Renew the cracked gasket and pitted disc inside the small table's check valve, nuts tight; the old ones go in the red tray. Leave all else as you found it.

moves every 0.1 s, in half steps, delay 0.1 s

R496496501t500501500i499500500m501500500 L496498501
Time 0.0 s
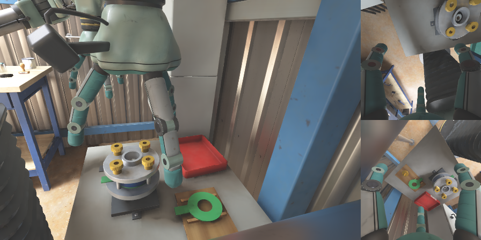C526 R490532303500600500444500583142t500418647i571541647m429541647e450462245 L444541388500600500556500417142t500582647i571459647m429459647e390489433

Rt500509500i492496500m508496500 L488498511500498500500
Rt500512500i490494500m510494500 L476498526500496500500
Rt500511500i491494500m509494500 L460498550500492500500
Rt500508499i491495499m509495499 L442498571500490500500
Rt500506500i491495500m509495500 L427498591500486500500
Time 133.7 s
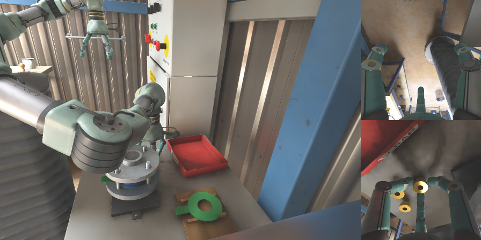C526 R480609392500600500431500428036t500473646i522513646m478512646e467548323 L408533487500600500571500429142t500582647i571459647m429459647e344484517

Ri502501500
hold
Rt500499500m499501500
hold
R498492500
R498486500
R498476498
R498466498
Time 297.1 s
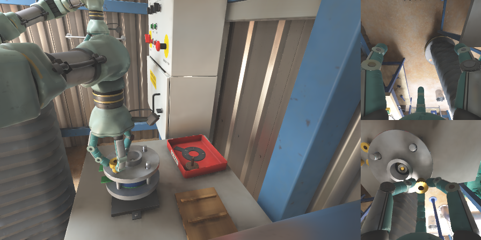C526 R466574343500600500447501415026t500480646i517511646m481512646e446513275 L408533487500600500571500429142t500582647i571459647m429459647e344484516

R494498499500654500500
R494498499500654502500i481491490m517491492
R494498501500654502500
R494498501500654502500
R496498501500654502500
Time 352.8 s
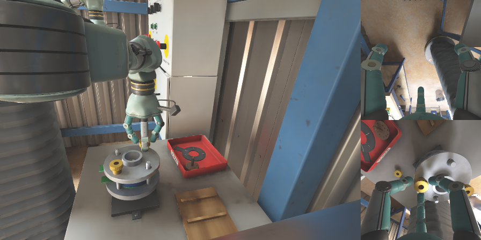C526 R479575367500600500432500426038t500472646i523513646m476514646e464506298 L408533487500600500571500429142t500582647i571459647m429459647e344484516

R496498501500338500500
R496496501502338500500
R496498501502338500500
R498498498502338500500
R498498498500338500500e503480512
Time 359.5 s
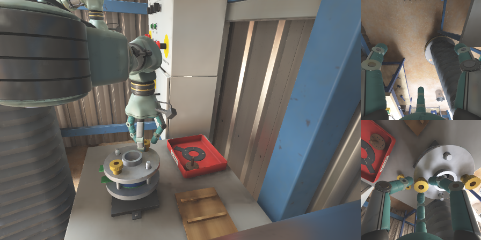C526 R479575367500600500417500444038t500473646i523513646m476514646e464507298 L408533487500600500571500429142t500582647i571459647m429459647e344483516

R498498500502338500500
R498498500500338500500
R496498499500338500500
R498496498500338500500
R498496498500338500500
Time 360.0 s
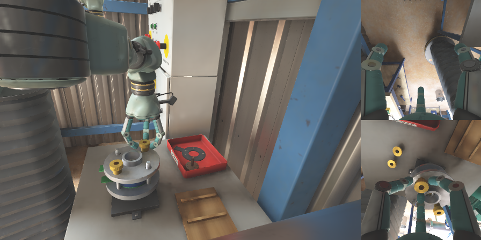C526 R479575367500600500515500401038t500473646i523513646m476514646e464503299 L408533487500600500571500429142t500582647i571459647m429459647e344483516

R498498498500338500500e502478508
R498498500502338500500
R498498500500338500500
R498496500500338500500
R498496500500338500500
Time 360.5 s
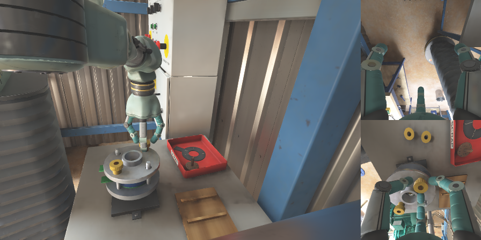C526 R479575367500600500596500471038t500473646i523513646m476514646e464500300 L408533487500600500571500429142t500582647i571459647m429459647e344483517

R498496500500346500500
R498498498500388500500
R498498498500436500500
R496498499
hold
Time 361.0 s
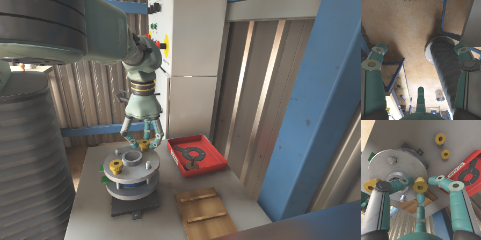C526 R479575367500600500587500550038t500473646i523513646m476514646e464497300 L408533487500600500571500429142t500582647i571459647m429459647e344483517

hold
hold
Rt500507500i497498500m504498500
R498496500500504500500t500509500
R498496500500514500500t500504500m504498500
R498498500500532500500t500498500i497498500m504498500
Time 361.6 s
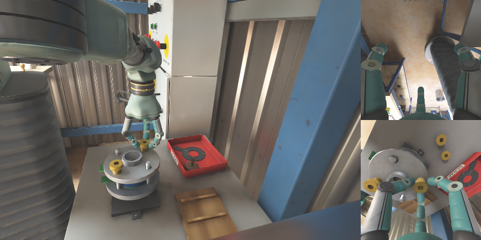C526 R479575367500600500586500550031t500478647i521512646m479512646e464497300 L408533487500600500571500429142t500582647i571459647m429459647e344483517

R498498500500572500500t500498500i497498501m500499500e503504503
R498498500500612500500i497498501m499500500
R498498498500642500500i499500500m501499499
R498498498500654498500t500505498i494497497m508495497
R498498498500660498500t500511496i488493493m515491493
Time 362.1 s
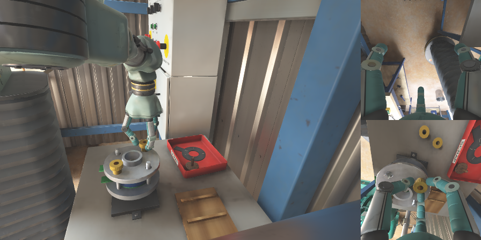C526 R479575367500600500599500490030t500476647i519510647m480512647e464499300 L408533487500600500571500429142t500582647i571459647m429459647e344483517

R496498499500662500500t500515493i482490489m520487489e502514502
R496496499500662500500i482491490
R496496501500662500500i482492491
R496496501500662500500t500512495i482493491m517486490
R496496501500662500500
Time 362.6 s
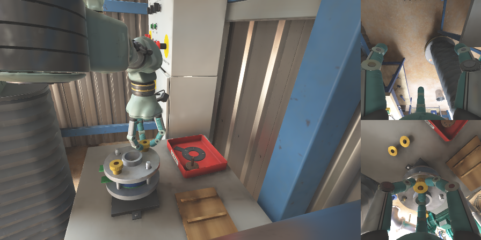C526 R479575367500600500535500406026t500479645i518508645m483513646e464502299 L408533487500600500571500429142t500582647i571459647m429459647e344483516

R496496501500662500500i481493491m517485490
R494496501500662500500e503514503
R495496503500662500500
R495496503500662498500
R497496503500662500500
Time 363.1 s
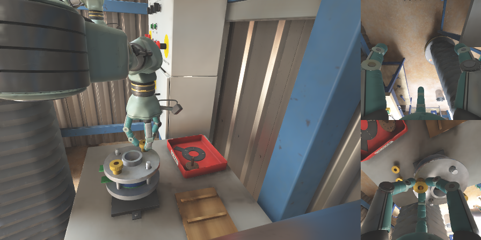C526 R479575366500600500431500428026t500479646i518509646m483513646e464506298 L408533487500600500571500429142t500582647i571459647m429459647e344483516

R497496503500662500500i481494491
R497496503500664500500
R497496503500664500500e504516507
R499496504500662500500
R499496504500662500500
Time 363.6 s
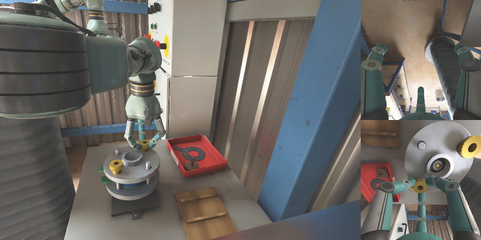C526 R479576366500600500405500532026t500478646i518509646m483512646e464510298 L408533487500600500571500429142t500582647i571459647m429459647e344483516

R498496502500662500500
R498496502500662498500i481495491m516485490
R500496502500662498500e503516505
R500496502500654500500
R500496502500614500500
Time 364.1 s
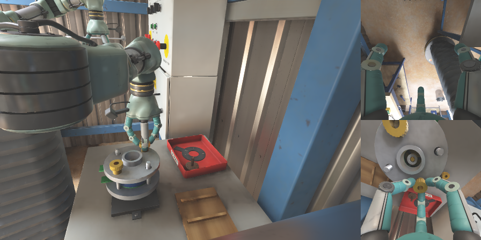C526 R479576367500600500487500599026t500478646i517509646m482512646e464513298 L408533487500600500571500429142t500582647i571459647m429459647e344483516

hold
hold
hold
hold
hold
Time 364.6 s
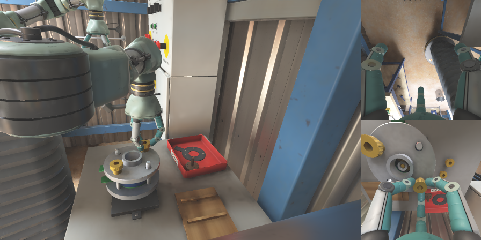C526 R479576367500600500526500597026t500478646i517509646m482512646e464515298 L408533487500600500571500429142t500582647i571459647m429459647e344483516

Rt500507497i491497496m509493495
R500496500500496500500t500501500i499500500m501500500
R500496500500486500500t500499500i501501500m499501500
R500496500500468500500t500497500i502502500m498501500
R498496500502430500500t500497500i502502500m497501500
R498496500502390500500
R496498499500362500500i502501500
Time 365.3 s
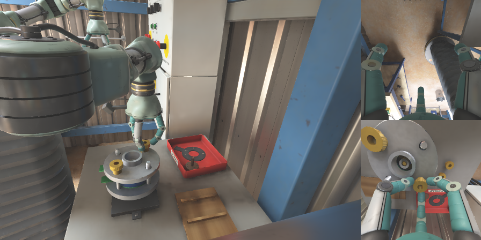C526 R479575367500600500510500599032t500475646i520511646m480513646e464514298 L408533487500600500571500429142t500582647i571459647m429459647e344483516

R498496498500350498500t500499500i503502500m498501500e501480504
R496498499500346500500
R498496498500344500500t500499500
R498498500500344500500m499500500
R498498500500344500500
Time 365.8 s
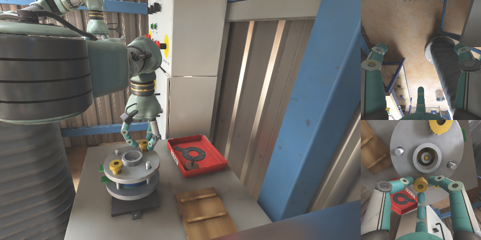C526 R479575367500600500422500562037t500473646i523513646m477514647e464511298 L408533487500600500571500429142t500582647i571459647m429459647e344483516

R498496500500344500500e501476504
R498496498500344500500
R498496498500344500500
R498496500500344500500
R498498500502344500500
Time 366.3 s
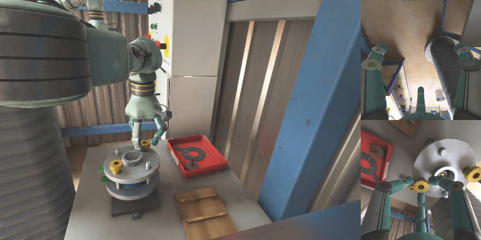C526 R479575367500600500408500460038t500473646i523513646m477514647e464507299 L408533487500600500571500429142t500582647i571459647m429459647e344484516

R498498500502344500500
R498498498502344500500e501478504
R496498499500344500500
R498496500500344500500
R496498501500344500500
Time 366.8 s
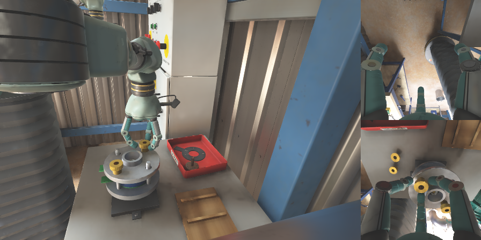C526 R479575367500600500492500400038t500473646i523513646m477514647e464503299 L408532487500600500571500429142t500582647i571459647m429459647e344483516

R498496500500344500500
R498496498500344500500
R498496498500344500500
R498498498502344500500
R498498500502344500500e502482510
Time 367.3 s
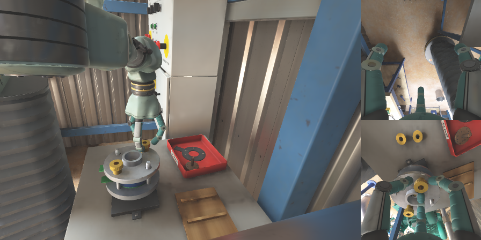C526 R479575367500600500584500446038t500473646i523513646m477514647e464500300 L408533487500600500571500429142t500582647i571459647m429459647e344483516

R498498500500344500500
R498496500500344500500
R498498500500352500500
R498498498500392500500
R498498498500438500500
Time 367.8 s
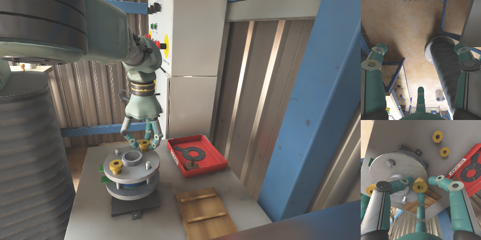C526 R479575367500600500588500548038t500473646i523513646m477514647e464497301 L408533487500600500571500429142t500582647i571459647m429459647e344483517

hold
hold
hold
hold
R496496501500502500500t500505500i496498500m504497500
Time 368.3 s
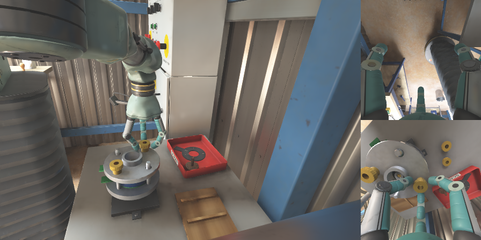C526 R479575367500600500571500570038t500473646i523513646m477514647e464496301 L408533487500600500571500429142t500582647i571459647m429459647e344483517

R496496501500506500500
R496496501500516500500t500505500m504497500
R498498498500532500500t500500501i496498500m504497500
R498498498500570498500t500499500i496498500m500500499
R498498498500608500500t500503499i498499500m503498499e502510502
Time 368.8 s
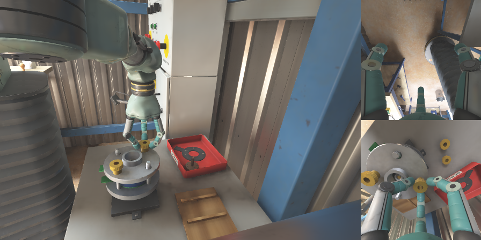C526 R479575367500600500579500562030t500476647i519511646m480512647e464497301 L408533487500600500571500429142t500582647i571459647m429459647e344483517

R496498499500638500500t500508497i494497497m508495496
R498498498500652500500t500511496i490495495m512493495
R498498500500656500500t500511495i487494493m514491493
R498496500500658500500t500510496
R498496500500658500500t500511495i486493492m514490492e502512502
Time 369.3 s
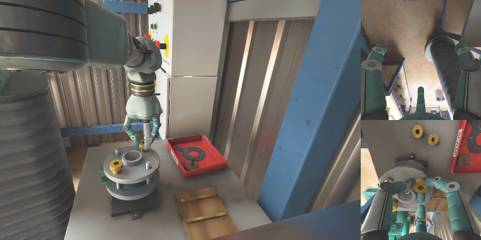C526 R479576367500600500596500472026t500479646i518510646m482512646e464499300 L408533487500600500571500429142t500582647i571459647m429459647e344483517

R498496498500658498500t500512495i485492492m516489492
R496496499500658498500t500513494i483491491m517488490
R496496499500658500500t500514494m518488490
R496496501500660500500i482492491
R496496501500660500500
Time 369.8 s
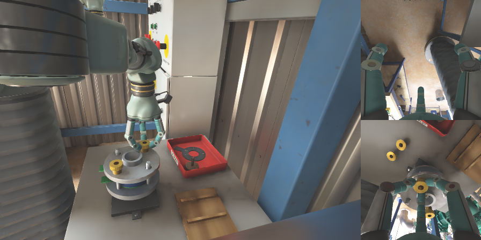C526 R479576367500600500519500402025t500479646i518509646m482512646e464503299 L408533487500600500571500429142t500582647i571459647m429459647e344483517

R496496501500660500500
R496496501500658500500e503512503
R496496501500658500500
R496496501500658500500
R496496501500658500500
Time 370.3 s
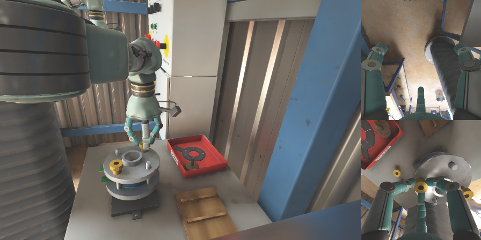C526 R479576367500600500421500439025t500479646i518510646m482512646e464506298 L408533487500600500571500429142t500582647i571459647m429459647e344483517

R496496501500658500500
R496496501500658500500
R496496501500660500500
R496496501500660500500e504516507
R496496501500658500500
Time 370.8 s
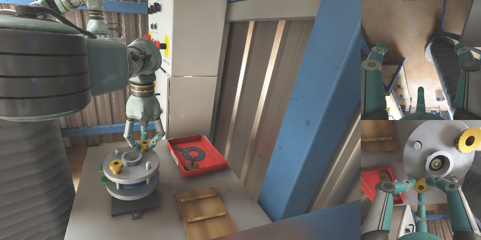C526 R479576366500600500409500542025t500479646i518509646m483512646e464510298 L408533487500600500571500429142t500582647i571459647m429459647e344483516

R498496500500658500500
R498496500500658500500i481493490m516487490
R498496500500660500500e503516505
R498496500500652500500i480495490m515485490
R498496500500612500500
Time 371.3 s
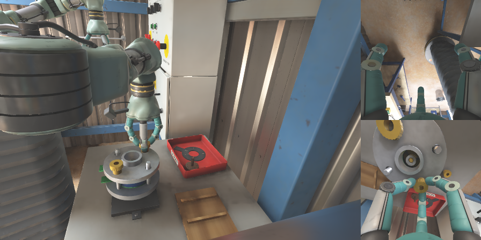C526 R479576367500600500496500600025t500479646i519507646m484514646e464514298 L408533487500600500571500429142t500582647i571459647m429459647e344483517

Ri479498491m514482490
Ri478500491m513481490
Ri477502491m512479490
hold
Rt501514494i477502491m511478490
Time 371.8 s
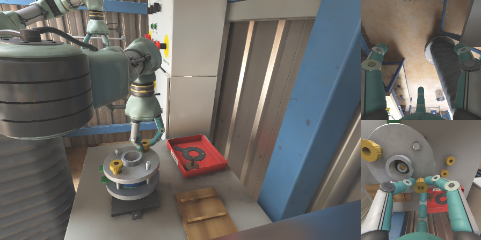C526 R479576367500600500533500595025t500480646i519506645m485516646e464515298 L408533487500600500571500429142t500582647i571459647m429459647e344483516

Rt500507497i490498496m508491496
Rt500501500i501498500m501500500
Rt500499500i503498500m499501500
R498496498t500498500i503499500m497502500
Rt500497499i503500499m496502499
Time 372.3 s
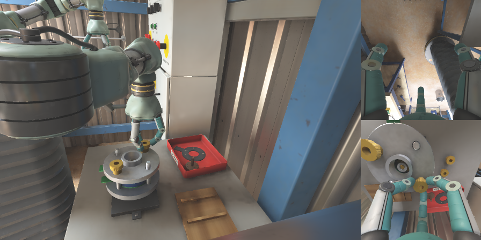C526 R479576367500600500533500594029t500477647i521509646m484517646e464515298 L408533487500600500571500429142t500582647i571459647m429459647e344483516

Rt500495499i505502500m494501500
Rt500495500i504504500m494499501
Ri502505501m495498501
Rm496498501
Rt500497501
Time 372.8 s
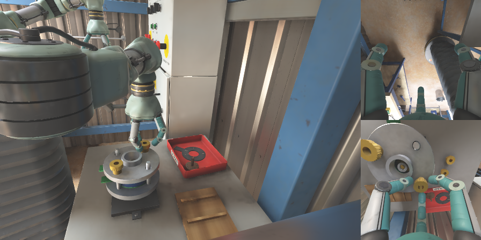C526 R479576367500600500533500594039t500473646i525513646m477516646e464515298 L408533487500600500571500429142t500582647i571459647m429459647e344483516

Rm498499500
Rt500496501i500501500
R498494498
R498486498t500496501
R498476498t500496501
R498466500t500501500
R496454501
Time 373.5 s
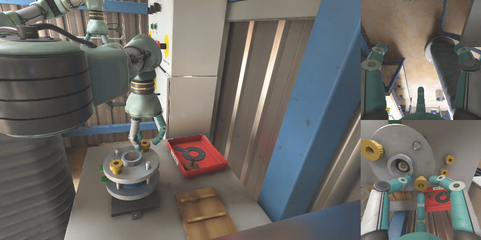C526 R479574367500600500533500594043t500469647i525514646m475515646e464514298 L408533487500600500571500429142t500582647i571459647m429459647e344483516

R496442501
R497440505500488500500
R499450513500466500500
R499468523500434500500
R499490533500404500500
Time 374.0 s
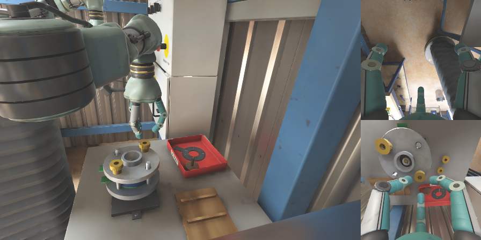C526 R479564368500600500524500597042t500471647i525514646m475515646e464510298 L408533487500600500571500429142t500582647i571459647m429459647e344483516

R499506541500382500500e519484543
R500516545500370500500e520486547
R500518547500364500500e519482549
R498520547500364500500e518490547
R498520546502364500500e516492548
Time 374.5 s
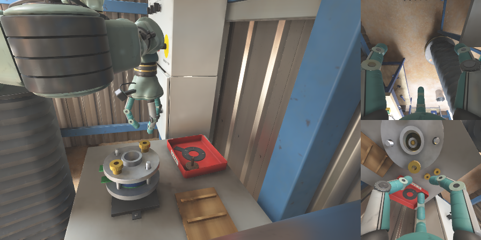C526 R479566376500600500444500583042t500471647i525514646m475515646e468507306 L408533487500600500571500429142t500582647i571459647m429459647e344482517

R499522541502364500500
R500528537502364500500
R499534531500364500500
R498538527500364500500
R497542523500364498500
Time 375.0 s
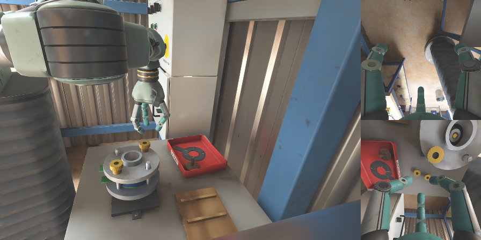C526 R480572384499600500400499503042t500471647i525514646m475515646e471506314 L408533487500600500571500429142t500582647i571459647m429459647e344483516

R498544521502364500500
R498544521502364500500
R500544520502364500500
R498544519502364500500
R498546519500364500500e508502537
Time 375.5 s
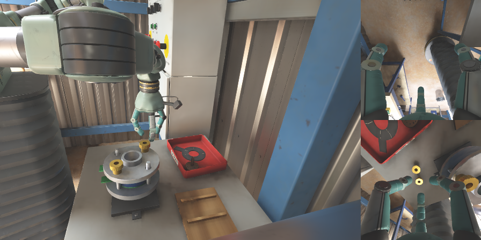C526 R480581389500600500439500421042t500471647i525514646m475515646e472507319 L408533487500600500571500429142t500582647i571459647m429459647e344483516

R498548519500364500500e508502535
R498558517500378500500e508512535
R499570513502402500500e507526531
R498574509502434500500
R499566504
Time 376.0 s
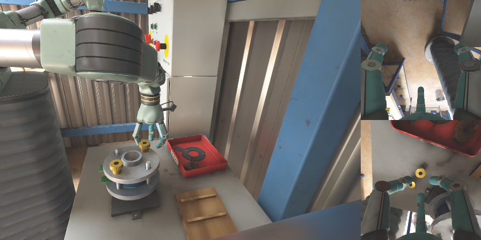C526 R480593392499600500518500402042t500471647i525514646m475515646e474509326 L408533487500600500571500429142t500582647i571459647m429459647e344483516

R498548500
hold
R498510498
hold
hold
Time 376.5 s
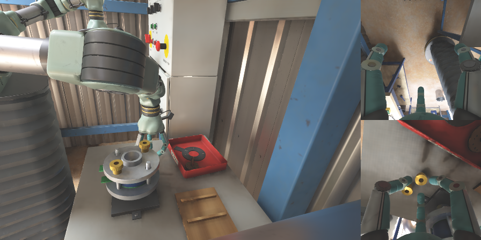C526 R480601393500600500528500404042t500471647i525514646m475515646e474513328 L408533487500600500571500429142t500582647i571459647m429459647e344483516

hold
R498512500
R500524500
R500536498
R500536498
R500526498
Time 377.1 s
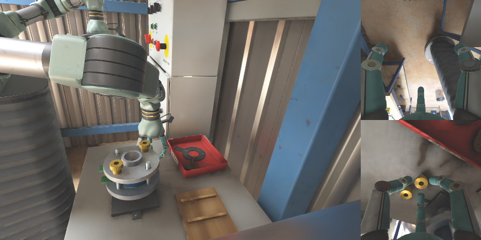C526 R480605393500600500528500404042t500471647i525514646m475515646e474516329 L408533487500600500571500429142t500582647i571459647m429459647e344483516

hold
hold
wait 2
Rt500509500i493496500m507496500
Rt500503499i498499499m502498499
Rt500507498i491495497m509495497
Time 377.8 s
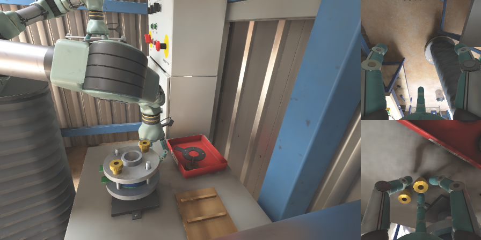C526 R480608393500600500528500404039t500472647i524514647m476514646e474518329 L408533487500600500571500429142t500582647i571459647m429459647e344483516

Rt500505500i496498500m504498500
Rt500503501i498499501m502499501
Rt500500499i499499500m501500500
Rt500505496i491494495m509495495
Rt500511494i484491491m515491491
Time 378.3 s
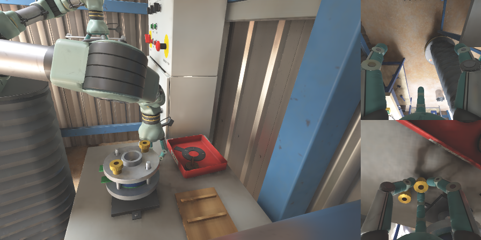C526 R480608393500600500528500404029t500478647i519512647m481512646e474518329 L408533487500600500571500429142t500582647i571459647m429459647e344483516

R498494500t500513494i483491491m516490491
R498488500t500512495i484492492m515491492
R498480500
R498474498
R498476498i485491492
